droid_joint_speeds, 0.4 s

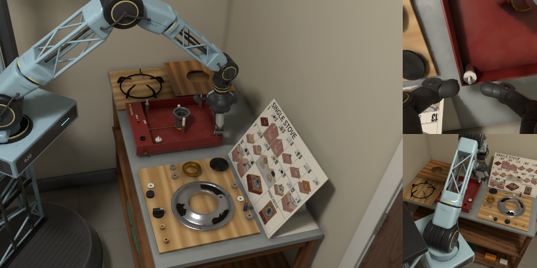R joints -35 46 7 88 -7 46 -69, 637 486 99, 1 1 -100, -41 91 0, 29, tips 0 -27 158, 30 124 157, 0 25 161, -30 124 158. Torso joints 482. Base. Camera 999 -851 1247, -23 72 -65, 93 37 8

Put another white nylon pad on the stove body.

[0.26, -0.32, 0.13, 0.54, -0.12, -0.19, -0.61, 0.78, 0.000, -0.004, -0.001, 0.000, 0.000, 0.000, 0.000, 0.002, -0.001, 0.000, 0.000, 0.000, 0.003, 0.000, 0.000, 0.000]
